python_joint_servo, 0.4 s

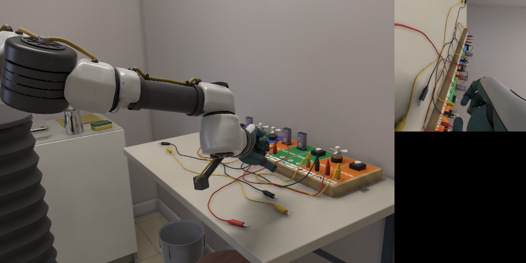R joints -11 75 75 144 -27 -139, 465 -616 960, 72 -40 -56, 53 85 7, 12, tips 17 28 106, 17 66 107, 7 43 74, -10 40 66, -22 39 60. Torso joints 412. Base. Camera -186 -1030 1261, 68 68 -28, 69 -72 -5
arm.servo_j([-0.186, 1.307, 1.305, 2.508, -0.472, -2.428])
arm.gripper.move(0.012)
arm.move_thumb(0.017, 0.028, 0.106)
arm.move_index(0.017, 0.066, 0.107)
arm.move_middle(0.007, 0.043, 0.074)
arm.move_ring(-0.010, 0.040, 0.066)
arm.move_little(-0.022, 0.039, 0.060)
torso.move(0.412)
base.move(0.000, 0.000, 0.000)

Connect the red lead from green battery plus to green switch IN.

arm.servo_j([-0.176, 1.298, 1.297, 2.493, -0.481, -2.422])
arm.move_little(-0.021, 0.039, 0.060)
base.move(-0.014, 0.027, -0.162)
